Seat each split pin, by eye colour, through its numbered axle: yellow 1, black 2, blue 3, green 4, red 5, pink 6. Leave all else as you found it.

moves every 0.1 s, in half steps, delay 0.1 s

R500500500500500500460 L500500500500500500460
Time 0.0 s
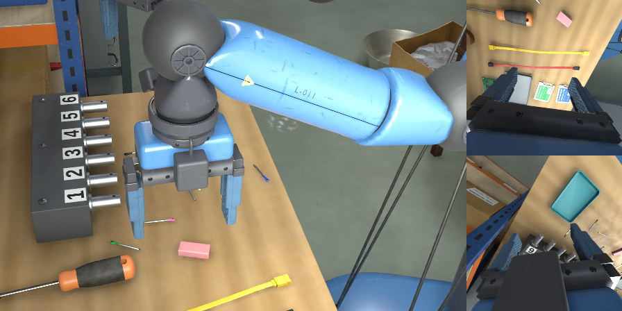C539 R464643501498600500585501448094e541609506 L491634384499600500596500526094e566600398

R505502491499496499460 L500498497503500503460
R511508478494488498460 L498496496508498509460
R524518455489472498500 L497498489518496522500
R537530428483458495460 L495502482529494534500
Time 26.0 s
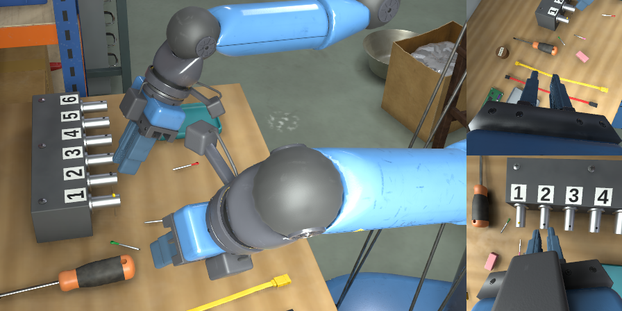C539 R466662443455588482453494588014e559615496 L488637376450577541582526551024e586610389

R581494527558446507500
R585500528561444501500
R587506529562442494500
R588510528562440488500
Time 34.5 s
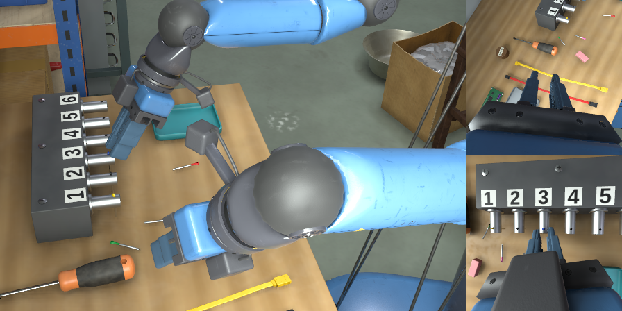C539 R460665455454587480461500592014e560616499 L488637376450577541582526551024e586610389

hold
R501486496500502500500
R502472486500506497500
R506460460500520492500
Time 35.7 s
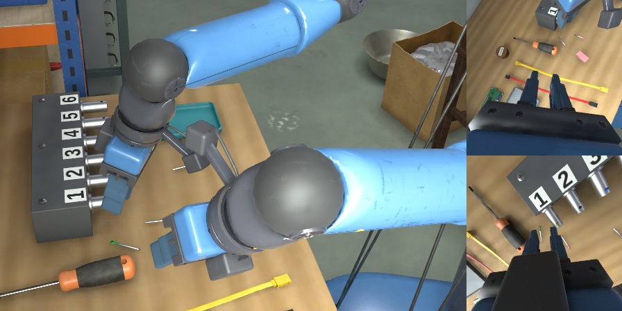C539 R465663420473596506526502597023e541601473 L488637375450577541582526551024e586610389

R504552487
R501540496500500500500
R501522499500498500500
R501510501
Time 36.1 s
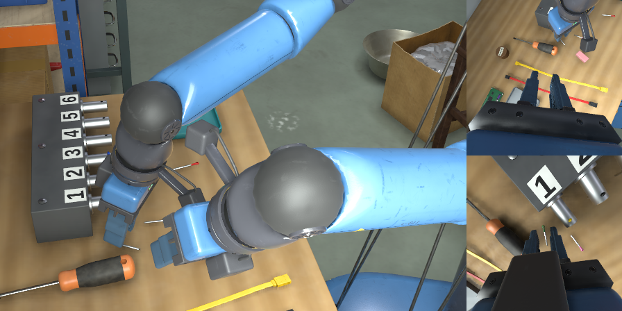C539 R466673417475597508530500595023e536595466 L488637376450577541582526551024e586610390

hold
hold
hold
R499504499500500500491
R499508499
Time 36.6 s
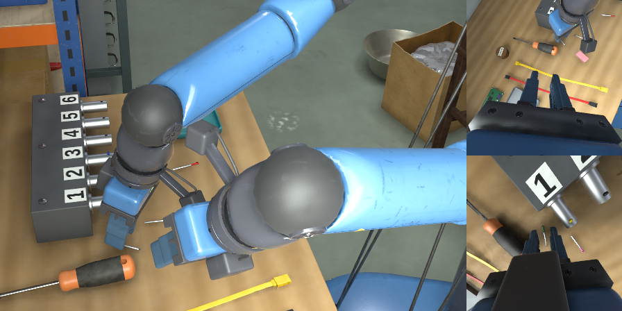C539 R466674417475597507530500596023e536595466 L488637376450577541582526551024e586610389

R497510500
R499512501
R500510500
R501506499
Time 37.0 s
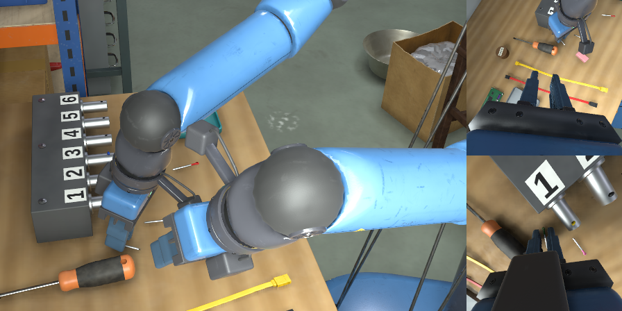C539 R465676417475597508530500596014e534593465 L488637376450577541582526551024e586610389

hold
hold
R500500500500500500485
hold
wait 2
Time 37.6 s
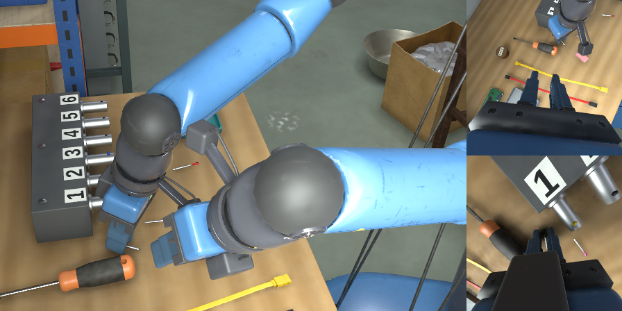C539 R465677417475597508530500596015e534592464 L488637376450577541582526551024e586610389

hold
hold
hold
R501492501
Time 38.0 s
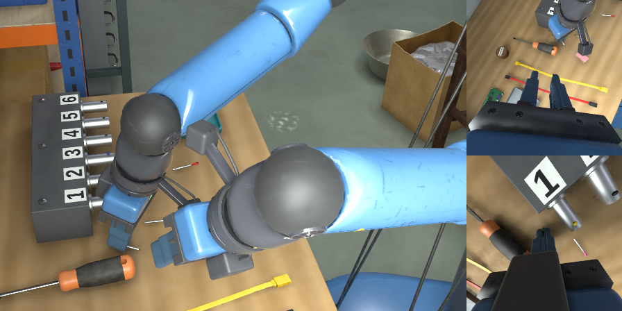C539 R465677417475597507530500596002e534592464 L488637376450577541582526551024e586610389

R501482501
R500472500
R500468500
R500478500
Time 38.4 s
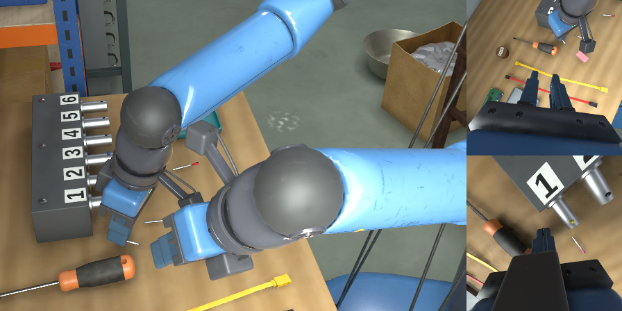C539 R465674417475597507529500596002e536594466 L488637376450577541582526551024e586610389

hold
hold
hold
R509496505
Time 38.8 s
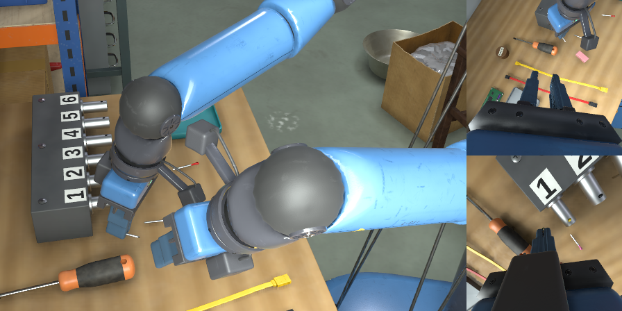C539 R465671417475597508530500596002e536595466 L488637376450577541582526551024e586610389

R521494513500506500500
R542494537500522500500
R555494568500542500500
R548506594501564499500
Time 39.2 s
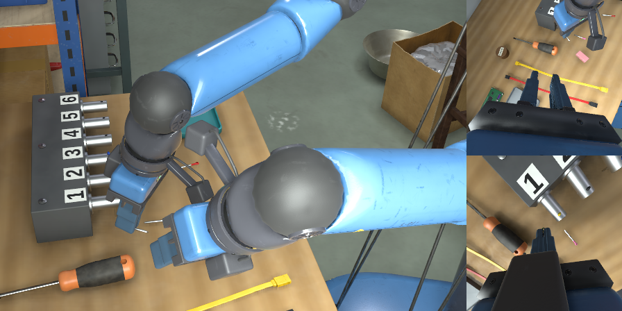C539 R470670421476597509537500593002e541600471 L488637375450577541582526551024e586610389

R527518605501576499500
R501528589500570500500
R482532562500554500500
R478524531503530500500
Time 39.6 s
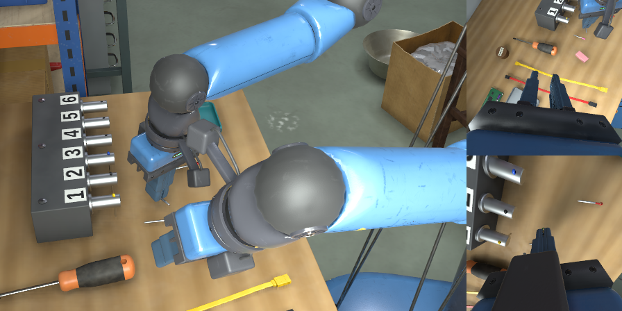C539 R477673441483597519577501564002e547608481 L488637376450577541582526551024e586610389

R484516509503510500500
R493508502500502500500
R500504500
hold
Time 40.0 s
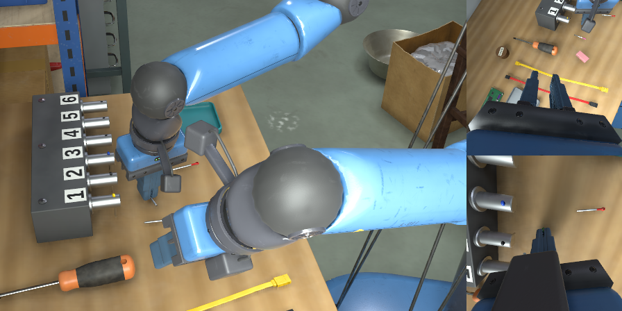C539 R473677445487597522585500552002e543605480 L488637375450577541582526551024e586610389

R501506501
hold
hold
R500500500
hold
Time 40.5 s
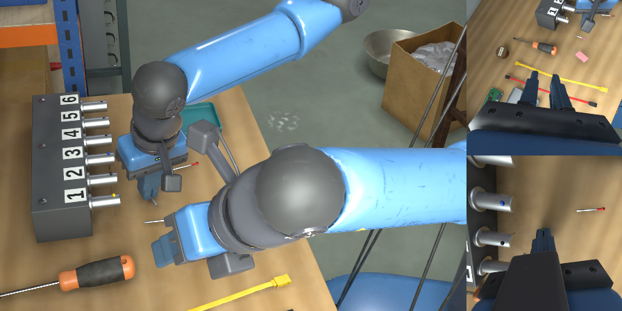C539 R473677445487597522585500552002e543605480 L488637376450577541582526551024e586610390

hold
R500500500
R500500500500500500512
hold
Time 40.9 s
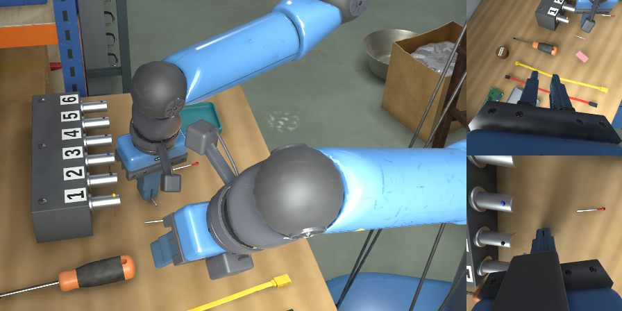C539 R473677445487597522585500552002e543605480 L488637376450577541582526551024e586610389

hold
hold
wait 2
R500498500499500501500
R500490500496502502500
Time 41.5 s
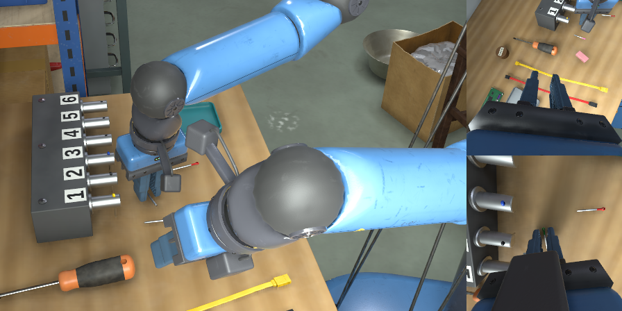C539 R473677445487597522585500552014e543605480 L488637376450577541582526551024e586610389

R501480501487502502500
R503468500468500503500
R503464500450498499510
R501470501438496488500
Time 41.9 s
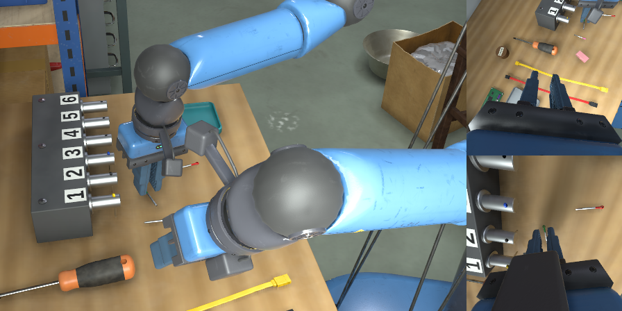C539 R473673445485598510586508551014e547609485 L488637375450577541582526551024e586610389

R500482500439496475500
R499498499451492459500
R497508500465488455500
R497510500481492464500
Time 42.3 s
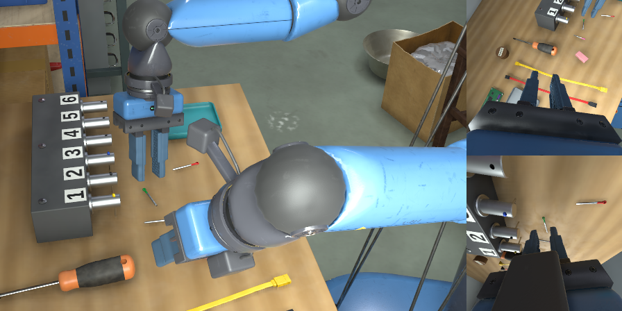C539 R474669445504595468586513549024e545610494 L489637376450577541582526551024e586610389

R500512500493494475500
R501510501498498487500
R501508501501500496500
R501504501501500499500
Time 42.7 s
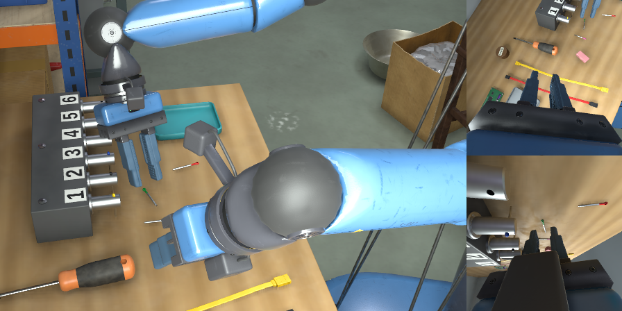C539 R473672445524588460585501552024e534604493 L488637375450577541582526551024e586610389

hold
hold
hold
R499508499500500500490
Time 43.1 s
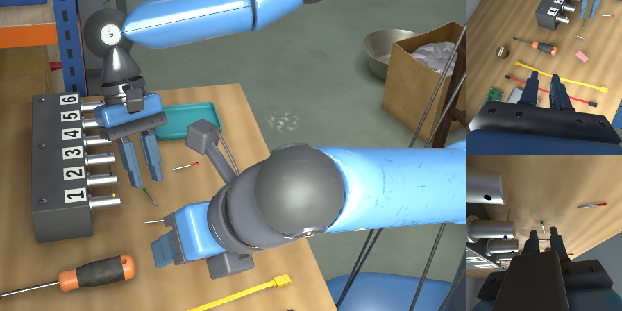C539 R473673445524588460585500552024e533604493 L488637376450577541582526551024e586610390

R499514499
R500514500500502500500
R500514500
R500510500
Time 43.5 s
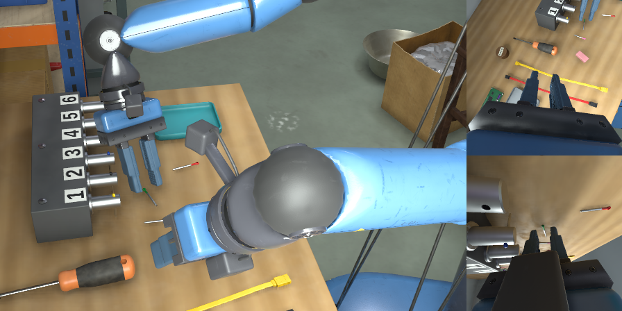C539 R473675445524588460586500552017e532603493 L488637376450577541582526551024e586610389

R500506500
R500502500
R500502500500500500486
hold
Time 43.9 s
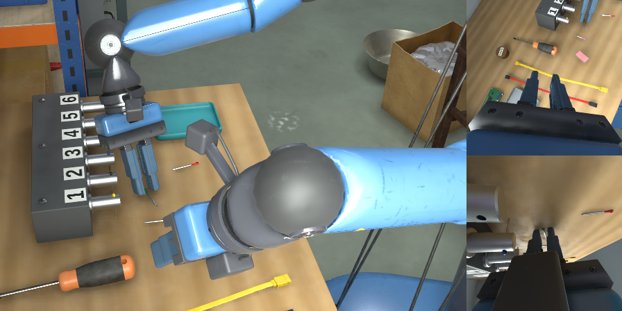C539 R473677445524588460586500551014e532603493 L488637376450577541582526551024e586610389

hold
hold
R500500500
R500492500
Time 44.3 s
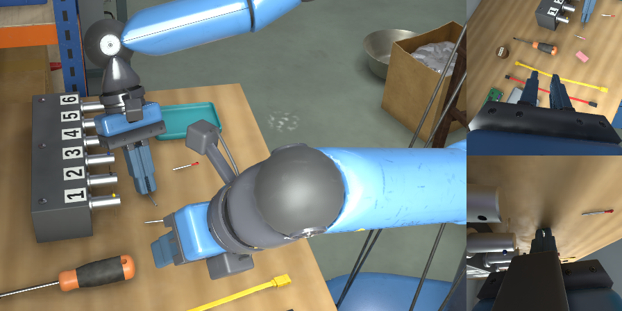C539 R473677445524588460586500551004e532603493 L488637376450577541582526551024e586610389

R501482501
R501472501
R500468500
R501478499
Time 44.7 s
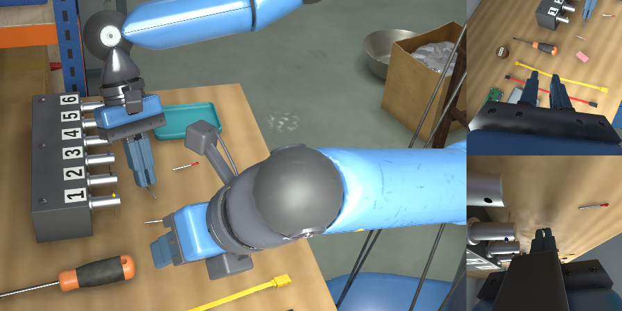C539 R473672445524588460586500551004e533604493 L488637376450577541582526551024e586610389

hold
R500500500
hold
R500498500
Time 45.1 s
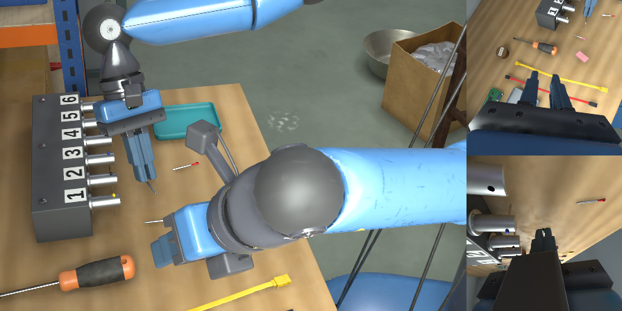C539 R473670445524588460586500552004e533604493 L488637376450577541582526551024e586610389

R500490503498496506500
R499478504494490513500
R494466513488480529500
R490460520482472548500
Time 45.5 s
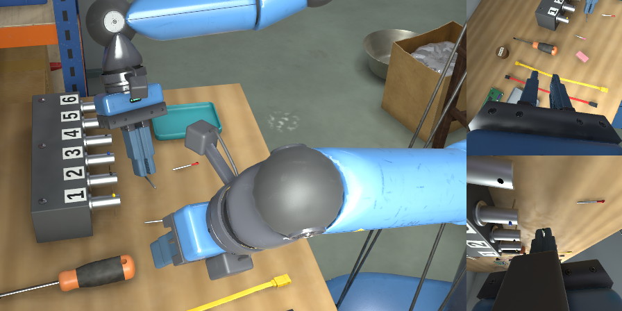C539 R472667446520589458582508556004e536605494 L488637376450577541582526551024e586610389

R486462525481468563500
R483466528486468573500
R480472528492472578500
R479478527499474579500
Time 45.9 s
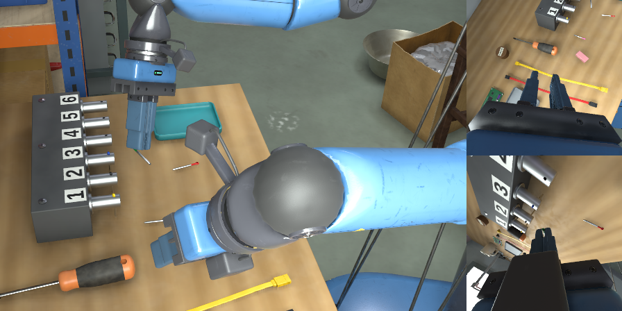C539 R469659451487585449552550569004e551613501 L488637376450577541582526551024e586610389

R476482527509476580500
R475484526516478581500
R473486527524480578500
R472488529533482575500
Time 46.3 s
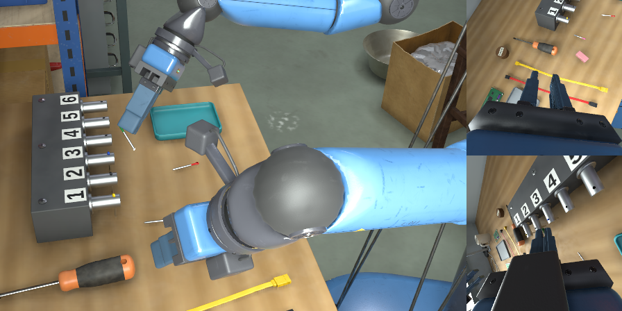C539 R464655457449570450503560580004e570618506 L488637376450577541582526551024e586610389

R472490529542482570500
R475494528548482564500
R477500525547484550500
R483504519540488536500
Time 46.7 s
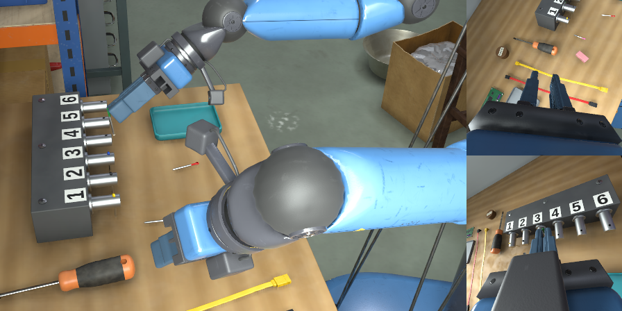C539 R458653464424552461468523592004e579618508 L488637376450577541582526551024e586610389

R489508512528492522500
R495510506515496513500
R497508503506498505500
hold
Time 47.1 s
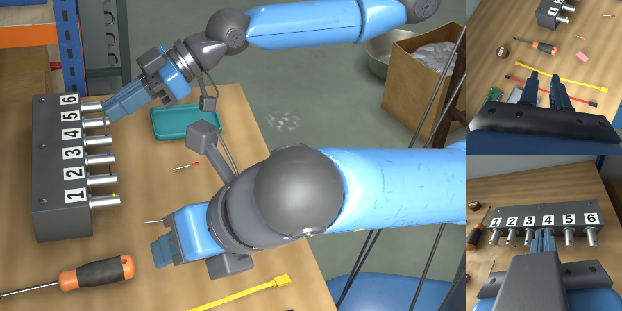C539 R456655466419547466461500592004e580618509 L488637376450577541582526551024e586610389

hold
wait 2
R501502499
R503506500
R501508501
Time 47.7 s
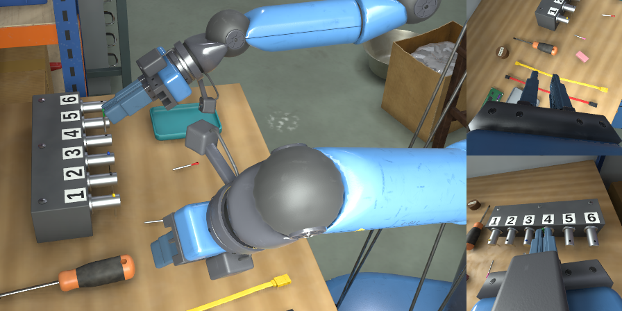C539 R456656466419547466461500592004e580618509 L488637376450577541582526551024e586610389

R500508500
R500508500
R500510500
R499510501
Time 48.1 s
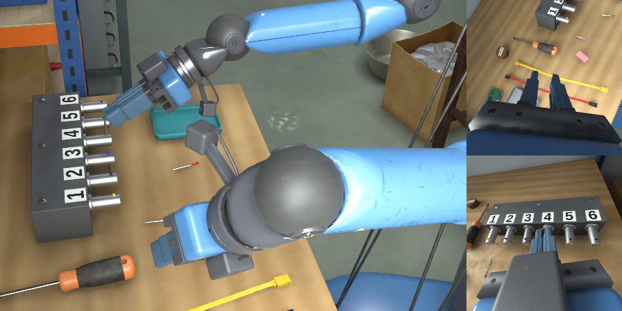C539 R456658466419547465461500592004e580618508 L488637376450577541582526551024e586610389

R499506501
hold
hold
R501508501502500494500
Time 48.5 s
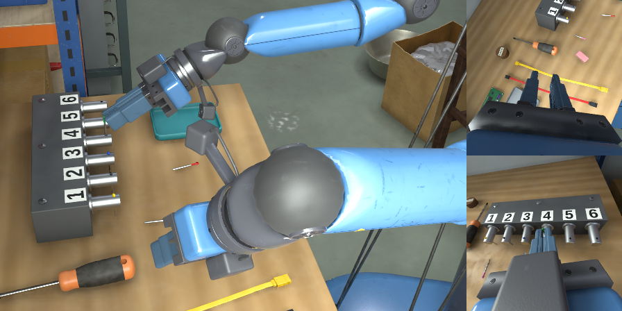C539 R456659466419547465461500592004e579618508 L488637376450577541582526551024e586610389

R501516501506500487500
R503520500514500472500
R503520500519500458500
R503518503521500449500
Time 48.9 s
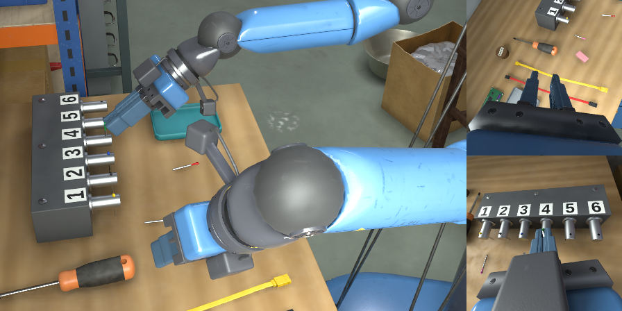C539 R456662466427561469461500592004e576618508 L488637376450577541582526551024e586610389

R504514504521500449510
R504508501517500459500
R503504500511500475500
R501500501505500488500
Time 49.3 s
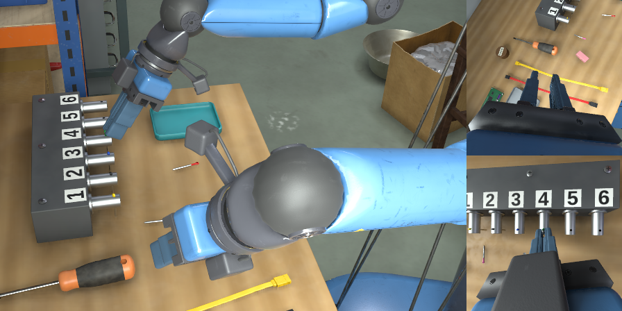C539 R457665467451585479461500592005e563617503 L488637376450577541582526551024e586610389

hold
hold
hold
hold
hold
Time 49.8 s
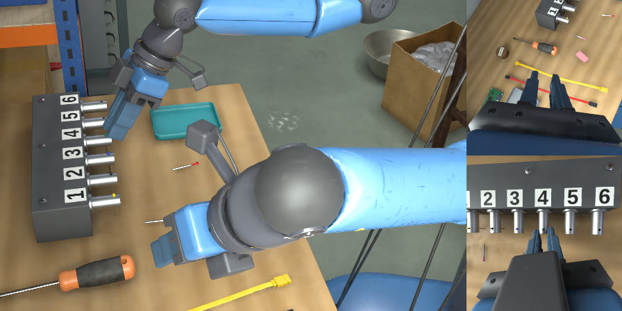C539 R457665467454587480461500592015e560616502 L488637376450577541582526551024e586610389

R504490501506492502500
R511480502512480505500
R520480505522458509500
R527486506533438514509
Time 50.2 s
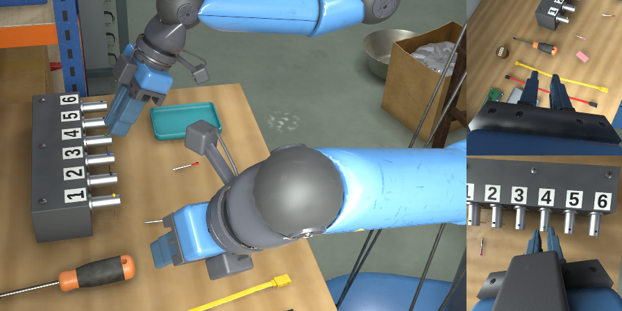C539 R458663467454587481451493587015e561616503 L488637376450577541582526551024e586610389

R529492507539428516500
R530498505542426516500
R529500504542424516500
R527504503542424516500
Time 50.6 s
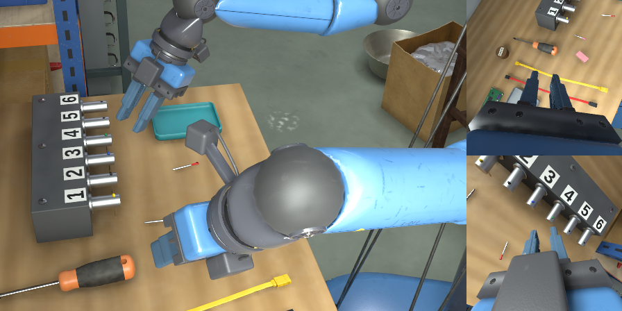C539 R465661468454587482416465542024e567617504 L488637376450577541582526551024e586610389

R527504500542424516500
R528506498541424515500
R527506497541424515500
R530510497541424515500
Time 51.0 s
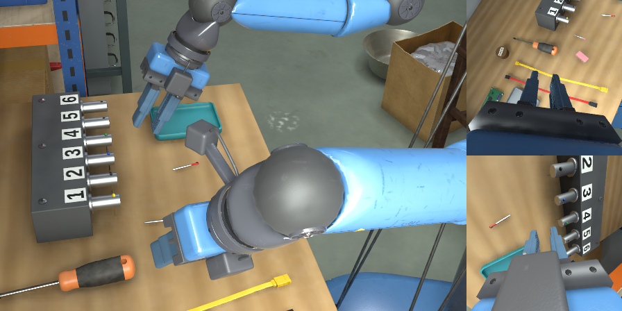C539 R471662468454587483416451477024e572618506 L488637376450577541582526551024e586610389

R529510494541424515500
R529510491542424513500
R529512491542422513500
R532516491541422515500
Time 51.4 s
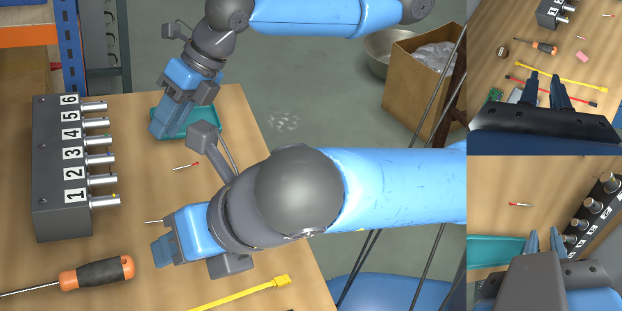C539 R478665467455588484452461421024e577618507 L488637376450577541582526551024e586610389

R533518490541424515500
R531518490539426513500
R528520490533436511500
R522520493527448508500
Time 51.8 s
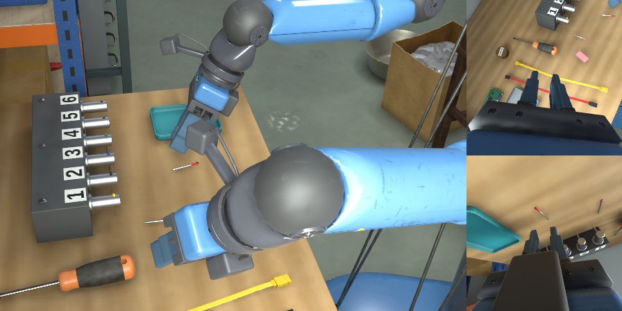C539 R484669464455588485507487401024e582618509 L488637376450577541582526551024e586610389

R517518496517464505500
R510514498509480502500
R504508498504492501500
hold
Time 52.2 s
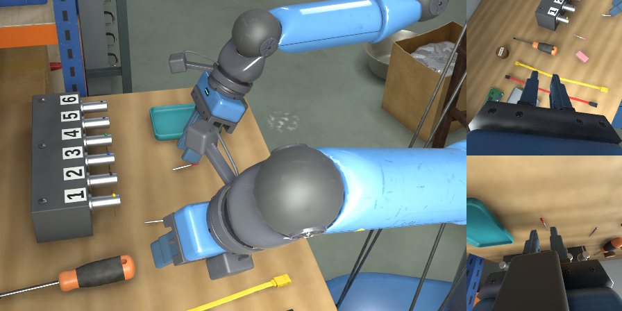C539 R488672464455588485531500405024e584618511 L488637376450577541582526551024e586610389

hold
hold
R500508500500500500490
R500514500
R500514500
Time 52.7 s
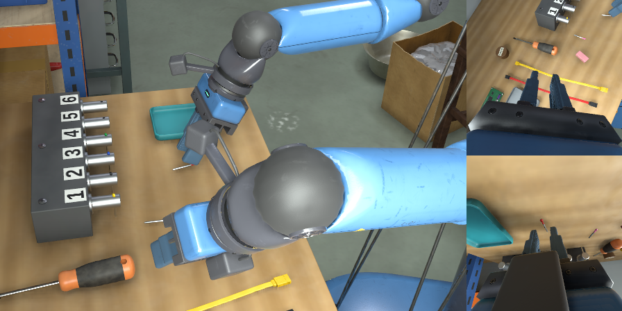C539 R488673463455588486531500405024e584618511 L488637376450577541582526551024e586610389

R500514500
R500510500
R500506500
hold
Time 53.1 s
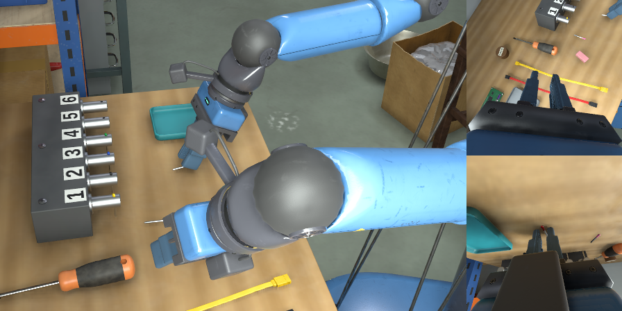C539 R488676463455588486531500405014e584618510 L488637376450577541582526551024e586610389

hold
R501502501500500500486
hold
hold
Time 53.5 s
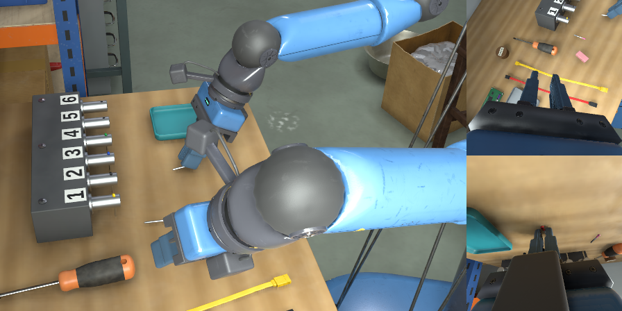C539 R488677463455588485531500405003e584618511 L488637376450577541582526551024e586610389

hold
R500500500
R500492500
R500482500
R500472500
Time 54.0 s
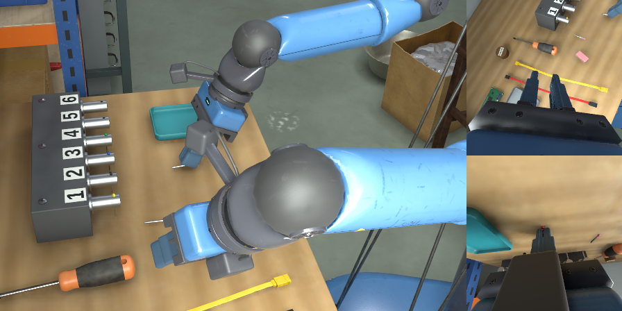C539 R488676463455588486531500405002e584618511 L488637376450577541582526551024e586610389

R500468500
R500478500
hold
hold
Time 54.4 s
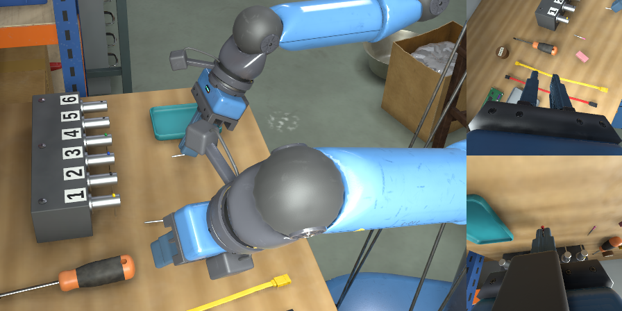C539 R488670463455588485531500405002e584618511 L488637376450577541582526551024e586610389

hold
R495488503493508499500
R489474506484516497500
R478466513468534493500
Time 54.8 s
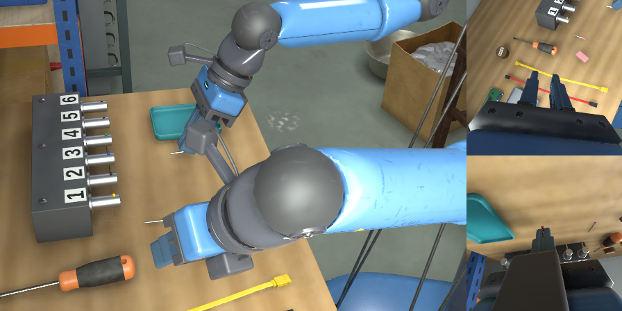C539 R487669464455588484527496404002e584618511 L488637376450577541582526551024e586610389

R467464519453550490500
R462468522445556486500
R460472524442558481500
R459478522441558477500
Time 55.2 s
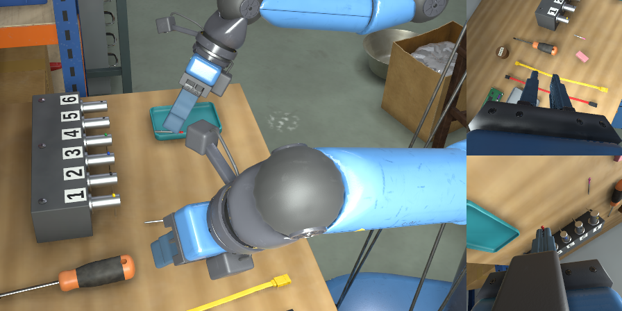C539 R480661468454583469489460409002e583618510 L488637376450577541582526551024e586610389

R460482521440556474500
R461484519440554471500
R461488519440552468500
R463490518441548464500
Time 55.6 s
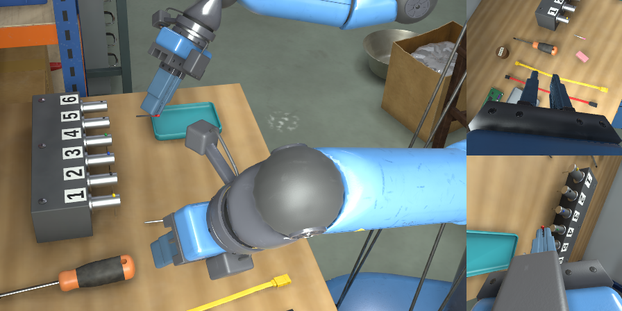C539 R471658473454575452445433450002e578618508 L488637376450577541582526551024e586610389

R461490516441546461500
R460490515441542458500
R461492514442540454500
R461494514442538448500
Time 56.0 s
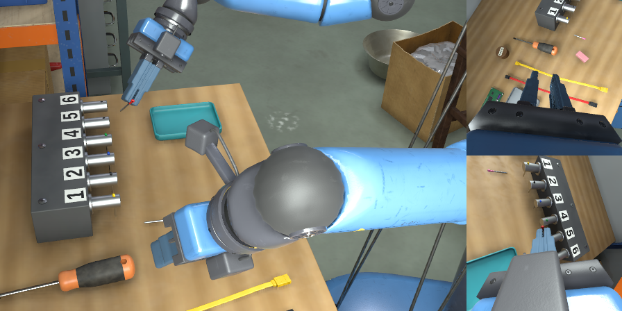C539 R462655476456562435417445504002e569618509 L488637376450577541582526551024e586610389

R461496511445534448500
R467500510453528453500
R475504507465522461500
R483508504477514474500
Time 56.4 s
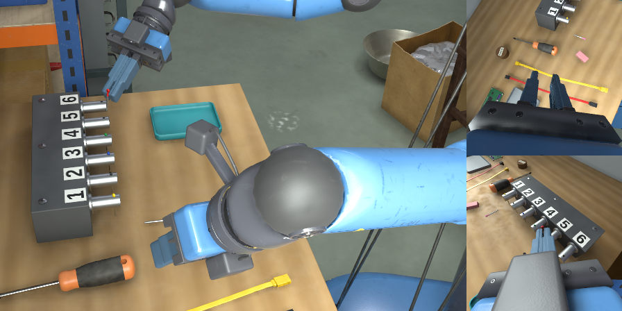C539 R454655479459549423409487540002e557615512 L488637376450577541582526551024e586610389

R493510502486508485500
R499506501495504493500
R500502500
hold
